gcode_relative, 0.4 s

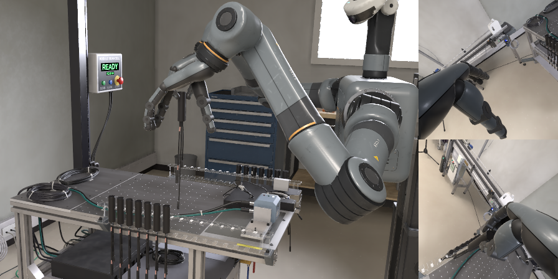R 594 -57 421, 3 3 -100, 91 41 4, 17, tips 17 29 123, 25 63 124, 6 63 124, -14 43 56. L 462 393 414, 0 0 -100, -100 0 0, 96, tips 17 13 122, 29 -106 123, 6 -107 125, -18 -107 121. Base. Camera 224 1211 570, 21 -95 -21, -97 -22 3

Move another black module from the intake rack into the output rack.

T1 G91 G1 X-7.6 Y-95.1 Z2.3 A0.5 B0.2 C-15.2 S2.0
